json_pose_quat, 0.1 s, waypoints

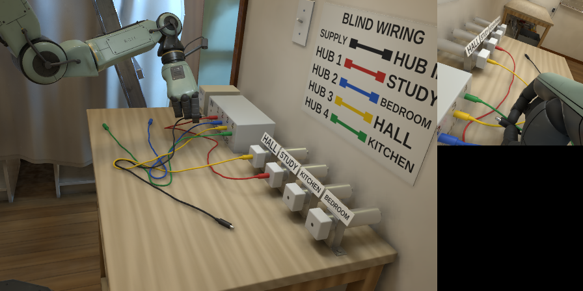R 617 58 915, 27 4 -96, -15 -99 -8, 0, tips 22 44 127, 25 67 130, 8 54 75, -14 51 68. Base. Camera 314 -866 1315, 35 83 -44, 94 -34 11
{"arm": {"position": [0.617, 0.058, 0.915], "rotation": [0.030, -0.987, 0.081, -0.136], "gripper": 0.000, "thumb": [0.022, 0.044, 0.127], "index": [0.025, 0.067, 0.130], "middle": [0.008, 0.054, 0.075], "ring": [-0.014, 0.051, 0.068]}, "base": [0.000, 0.000, 0.000]}

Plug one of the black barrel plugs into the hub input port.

{"arm": {"position": [0.628, 0.138, 0.915], "rotation": [0.028, -0.987, 0.014, -0.156], "thumb": [0.024, 0.061, 0.118], "index": [0.029, 0.048, 0.117], "middle": [0.008, 0.054, 0.076]}}
